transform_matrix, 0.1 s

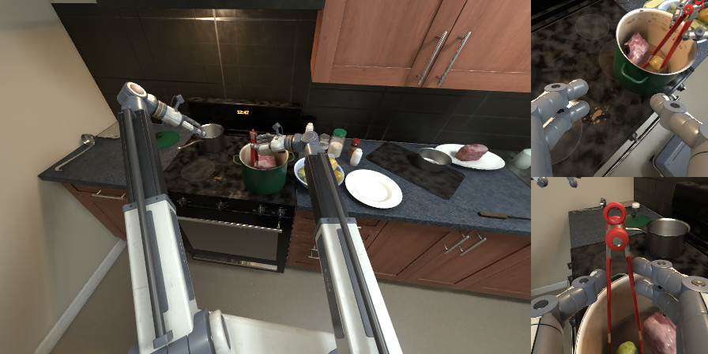R 750 159 265, 29 92 -28, 95 -30 -2, 22, tips 0 -19 146, 12 19 146, -12 21 147. L 712 388 333, 47 -54 -70, -71 -70 8, 60, tips 0 39 145, 12 -38 147, -12 -38 147. Camera 44 13 740, 72 10 -69, 14 -99 0
right matrix: 0.102 0.953 0.286 0.750 0.264 -0.303 0.916 0.159 0.959 -0.018 -0.283 0.265; gripper: 0.022; thumb: 0.000 -0.019 0.146; index: 0.012 0.019 0.146; middle: -0.012 0.021 0.147
left matrix: 0.535 -0.705 0.465 0.712 -0.455 -0.705 -0.544 0.388 0.712 0.080 -0.698 0.333; gripper: 0.060; thumb: 0.000 0.039 0.145; index: 0.012 -0.038 0.147; middle: -0.012 -0.038 0.147

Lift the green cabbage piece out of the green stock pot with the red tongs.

right matrix: 0.102 0.953 0.286 0.750 0.267 -0.303 0.915 0.158 0.958 -0.017 -0.285 0.234; gripper: 0.008; thumb: 0.000 -0.014 0.144; index: 0.012 0.014 0.145; middle: -0.012 0.016 0.145
left matrix: 0.535 -0.705 0.465 0.712 -0.455 -0.705 -0.544 0.388 0.712 0.079 -0.698 0.333; thumb: 0.000 0.039 0.146
